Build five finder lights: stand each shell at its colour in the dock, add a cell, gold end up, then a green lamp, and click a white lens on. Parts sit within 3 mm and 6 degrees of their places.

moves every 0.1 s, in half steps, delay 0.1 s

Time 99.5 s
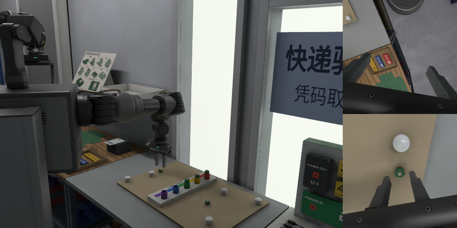C515 R486675624500600500415500553036e501576572 L350555584500600500402500482110e316479519

hold
R502504499
R502520499
R502536499
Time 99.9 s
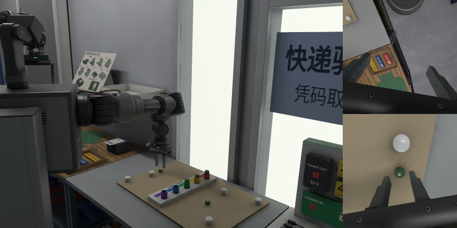C515 R486676623500600500415500553036e501576572 L350555584500600500402500482110e316479519

R500536500
R500524500
R500512500
hold
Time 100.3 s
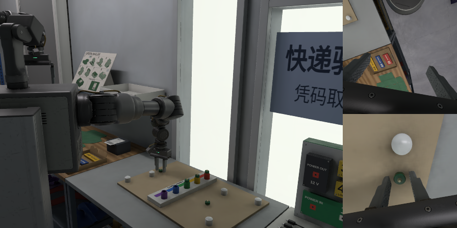C515 R486682624500600500415500553036e499580573 L350555584500600500402500482110e316479519

hold
R500498500500500500481
hold
hold
hold
